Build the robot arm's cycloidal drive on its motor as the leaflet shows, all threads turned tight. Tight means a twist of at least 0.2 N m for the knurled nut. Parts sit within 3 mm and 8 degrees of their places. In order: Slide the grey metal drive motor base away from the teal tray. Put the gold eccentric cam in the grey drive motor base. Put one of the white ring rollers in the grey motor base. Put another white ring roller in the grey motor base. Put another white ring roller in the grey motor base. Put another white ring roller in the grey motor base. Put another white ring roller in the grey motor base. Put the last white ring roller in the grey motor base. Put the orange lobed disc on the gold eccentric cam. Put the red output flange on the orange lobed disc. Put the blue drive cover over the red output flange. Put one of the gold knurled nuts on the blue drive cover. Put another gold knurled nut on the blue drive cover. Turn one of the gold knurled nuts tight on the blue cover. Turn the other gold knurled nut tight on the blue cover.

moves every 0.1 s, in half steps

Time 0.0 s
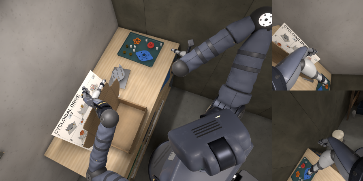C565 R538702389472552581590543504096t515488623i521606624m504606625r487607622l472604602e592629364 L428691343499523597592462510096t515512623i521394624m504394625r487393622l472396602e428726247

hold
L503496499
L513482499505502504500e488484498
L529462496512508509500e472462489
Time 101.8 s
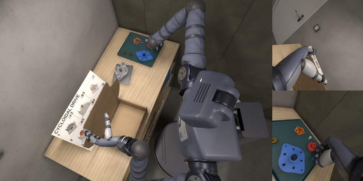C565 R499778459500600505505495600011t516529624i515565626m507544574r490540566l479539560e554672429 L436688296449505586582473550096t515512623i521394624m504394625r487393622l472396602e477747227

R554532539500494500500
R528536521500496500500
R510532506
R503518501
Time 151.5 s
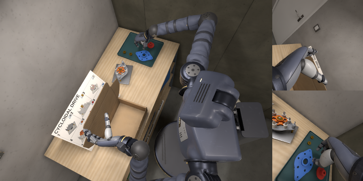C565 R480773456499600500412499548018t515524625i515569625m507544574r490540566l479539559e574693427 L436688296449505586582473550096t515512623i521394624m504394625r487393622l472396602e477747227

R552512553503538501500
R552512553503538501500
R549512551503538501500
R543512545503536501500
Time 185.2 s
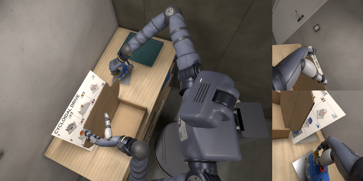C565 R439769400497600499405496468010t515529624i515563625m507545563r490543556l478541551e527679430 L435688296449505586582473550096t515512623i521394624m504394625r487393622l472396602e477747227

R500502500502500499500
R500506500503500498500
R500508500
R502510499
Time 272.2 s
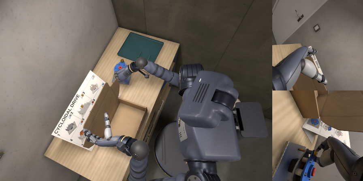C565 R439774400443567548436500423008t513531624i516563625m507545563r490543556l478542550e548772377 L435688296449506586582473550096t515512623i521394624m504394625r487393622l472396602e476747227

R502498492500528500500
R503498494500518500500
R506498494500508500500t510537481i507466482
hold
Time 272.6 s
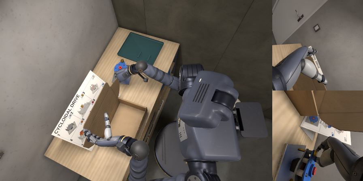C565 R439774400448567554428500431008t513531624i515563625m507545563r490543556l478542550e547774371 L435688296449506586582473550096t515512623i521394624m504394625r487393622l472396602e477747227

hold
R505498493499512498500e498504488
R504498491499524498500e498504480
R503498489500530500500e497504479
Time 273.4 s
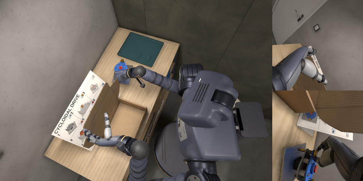C565 R439774400461567563415500448008t513531624i515563625m507545563r490543556l478542550e546775367 L435688297449506586582473550096t515512623i521394624m504394625r487393622l472396602e476748227

hold
R503498498500500500500
hold
hold
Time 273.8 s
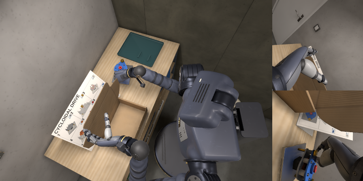C565 R439774400461567563415500448008t514532624i515563625m507545563r490543556l478542550e546775368 L435688296449506586582473550096t515512623i521394624m504394625r487393622l472396602e476747227

hold
Rt509532486i506470487
Rt504514496i502487496
Rt500499500i500501500
Rt500498500i500502500
R503498496t500497500i500502500
Rt500497500i500502500
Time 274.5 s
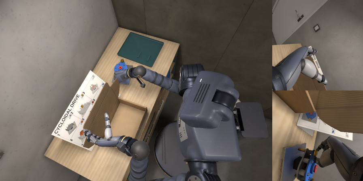C565 R439774400461567563415500448012t514529624i515567626m507545563r490543556l478542550e546775367 L436688296449505586582473550096t515512623i521394624m504394625r487393622l472396602e476747227

Rt500491500i500507500m500499504r500498504l500498503
Rt501492500i500508499m500499506r500499504l500499503
Rt501495500i500505500r500498507l501498506
Ri500501500m500500506l501499503
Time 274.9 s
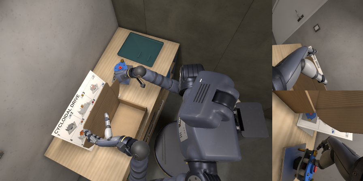C565 R439774400461567563415500448023t515521624i515574625m507544568r490542560l478540554e546775367 L436688296449505586582473550096t515512623i521394624m504394625r487393622l472396602e476747227

Ri500498500m500500506r500500504l501498503
Rr500500502l501499503
Ri500499500r500500502
R502500499500490500500
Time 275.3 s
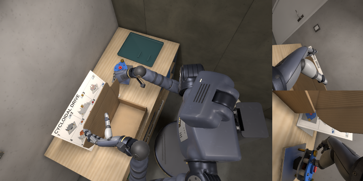C565 R439774400461567563415500448022t515521624i515572625m507544574r490541564l479539558e546775367 L435688296449505586582473550096t515512623i521394624m504394625r487393622l472396602e476747227

R504500495500480500500r500500502l500500501
R506500499500470500500r500499501
R505500504500464500500
R504500507500462500500e524472572
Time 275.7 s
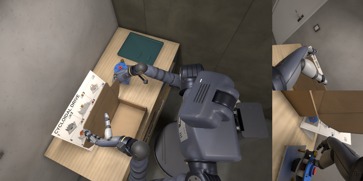C565 R440774399449567554427500432022t515521624i515572625m507544574r490540566l479539559e551771379 L436688296449505586582473550096t515512623i521394624m504394625r487393622l472396602e476747227

R503500505500462500500e518470565
R503500505500464500500
R503500505500466500500
R502500503500470500500
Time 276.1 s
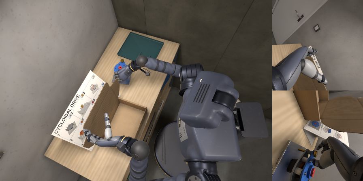C565 R440774400436567539448501415022t515521624i515572625m507544574r490540566l479539559e554765392 L435688296449505586582473550096t515512623i521394624m504394625r487393622l472396602e476747227

R501500502500478500500
R501500502499488498500
hold
hold
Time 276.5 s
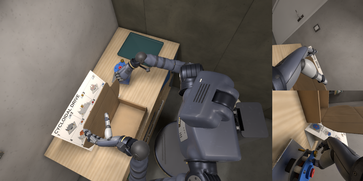C565 R440774400433567532457501410022t515521624i515572625m507544574r490540566l479539559e554762396 L435688296449505586582473550096t515512623i521394624m504394625r487393622l472396602e476747227

hold
hold
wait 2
R500500500499500503500
Rt501508499i501491499m500500499r500500499
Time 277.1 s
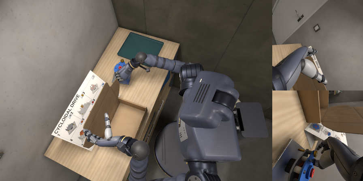C565 R440774400432566532457500410022t515521624i515572625m507544574r490540566l479539559e555762396 L435688296449505586582473550096t515512623i521394624m504394625r487393622l472396602e476747227

R500500500t500502500i500497500m500500501r500501500
Rt500504500i500496500
Rt500502501i500497501r500500501
Ri500496500
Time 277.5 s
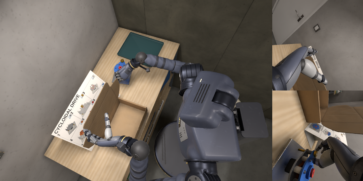C565 R440774400432566532457500410014t515526624i515566626m507544574r490540566l479539559e555762396 L435688296449505586582473550096t515512623i521394624m504394625r487393622l472396602e476747227

Rt500503500i500495500
Rt500505500i500499500
hold
Rt500507498i501491497m500500499r500500499
Rt502521493i504476491m500500497r500500497l500501498
Rt503533485i506464483l501500497
Rt504536483i507463481m500500497r500500497
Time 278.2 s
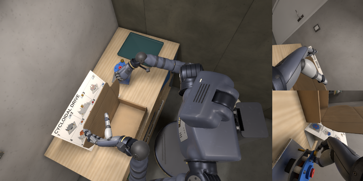C565 R440774400432566532457500410009t516530624i516564625m507544572r490540564l479539557e555762396 L435688296449505586582473550096t515512623i521394624m504394625r487393622l472396602e476747227

Ri506463481m500500497r500500497l501501497
Rm500500497r500500497l501501498
Ri507463481m500500497r500500497l500500498
Rm500500497r500500497l500500498
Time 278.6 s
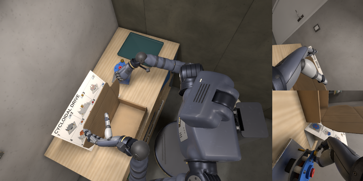C565 R440774400432566532457500410008t516531624i515564625m507544568r490540560l479539554e555762396 L435688296449505586582473550096t515512623i521394624m504394625r487393622l472396602e476747227

hold
Rm500500497r500501497l500501498
hold
Rm500500497
R501500497500512500500r499501499l500501499
R500500496500524500500
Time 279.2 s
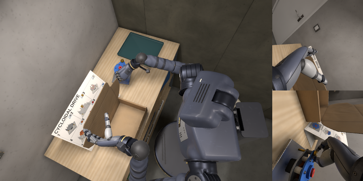C565 R440774400435567536452500412008t515531624i515564625m507544564r490541557l479541552e555763395 L435688296449505586582473550096t515512623i521394624m504394625r487393622l472396602e476747227

R499500494500530500500m500501499r499501499
R497498495500528500500
R499498498500518500500
Rt506536483r500502499
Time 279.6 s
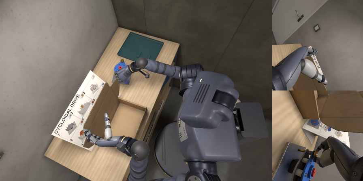C565 R440774399441567545438499421009t513530624i516562625m507545563r490542556l478541551e554767388 L435688296449505586582473550096t515512623i521394624m504394625r487393622l472396602e476747227

hold
hold
hold
R500498500500514500500
R499498498500526500500e485524451
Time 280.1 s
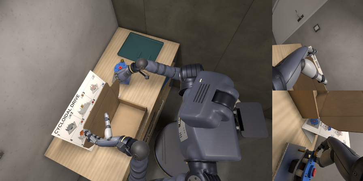C565 R440774399444567549434499425009t513530624i516562625m507545563r490543556l478541551e554768386 L435688296449505586582473550096t515512623i521394624m504394625r487393622l472396602e476747227

R499498498500520500500
Rt508537482i507465482l500501500
hold
hold
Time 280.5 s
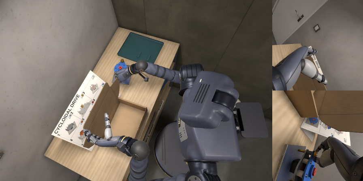C565 R440774399447567551430499429009t513530624i516562625m507545563r490543556l478542551e552770382 L435688296449505586582473550096t515512623i521394624m504394625r487393622l472396602e476747227

R500498500502514499500
R497498499502526499500
R497498499500530500500
R498498501500528500500
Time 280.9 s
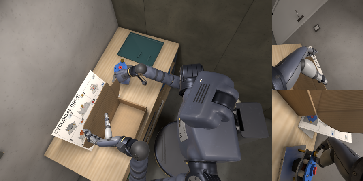C565 R439774399456567559419499441009t513529624i515562625m507545563r490543556l478542551e549773375 L435688296449505586582473550096t515512623i521394624m504394625r487393622l472396602e476747227

R498498501500518500500t509538482i507466483
R501498502
hold
R501498502503502501500
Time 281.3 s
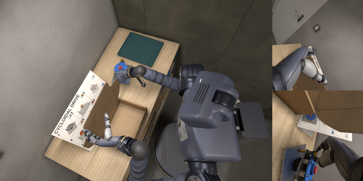C565 R439774399459567561417499445009t513529624i516562625m507545563r490543556l478542551e547774371 L435688296449505586582473550096t515512623i521394624m504394625r487393622l472396602e476747227

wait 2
Rt507529489i504474489
Rt502511497i501491497
Rt500499500i499501500
Rt499498500i498502500
